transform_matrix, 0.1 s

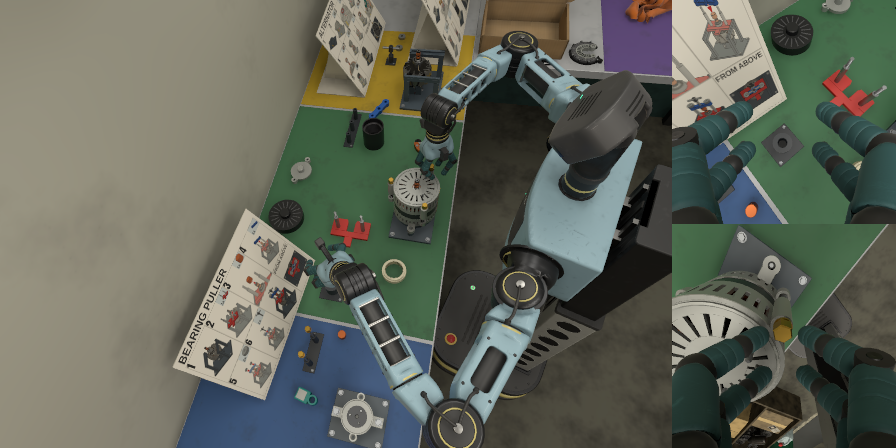R 370 -107 178, -7 6 -100, -66 -75 0, 21, tips 18 -19 131, 19 19 131, -19 18 131, -19 -18 131. L 494 299 236, 61 -28 -74, -42 -91 0, 47, tips 19 32 131, 19 -32 131, -19 -32 131, -19 32 131. Base. Camera 168 585 1198, 32 -36 -88, -87 -48 -12
right matrix: 0.752 -0.656 -0.068 0.370 -0.653 -0.755 0.057 -0.107 -0.089 0.001 -0.996 0.178; gripper: 0.021; thumb: 0.018 -0.019 0.131; index: 0.019 0.019 0.131; middle: -0.019 0.018 0.131; ring: -0.019 -0.018 0.131
left matrix: 0.672 -0.423 0.607 0.494 -0.313 -0.906 -0.284 0.299 0.671 0.001 -0.742 0.236; gripper: 0.047; thumb: 0.019 0.032 0.131; index: 0.019 -0.032 0.131; middle: -0.019 -0.032 0.131; ring: -0.019 0.032 0.131
base: 0.000 0.000 0.000

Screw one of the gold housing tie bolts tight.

right matrix: 0.974 -0.208 -0.088 0.366 -0.207 -0.978 0.016 -0.115 -0.089 0.002 -0.996 0.179; thumb: 0.018 -0.018 0.131; index: 0.019 0.018 0.131; middle: -0.019 0.018 0.132; ring: -0.019 -0.019 0.132
left thumb: 0.019 0.032 0.132
